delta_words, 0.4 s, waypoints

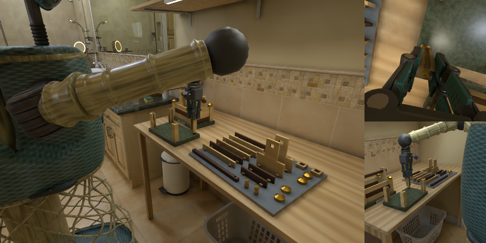R 51 360 1011, -1 100 0, -62 0 79, 23. Base. Camera 491, -1 36 93, 100 3 0

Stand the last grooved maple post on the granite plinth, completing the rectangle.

R right 3 down 7 cw 1 close 22 B500500499
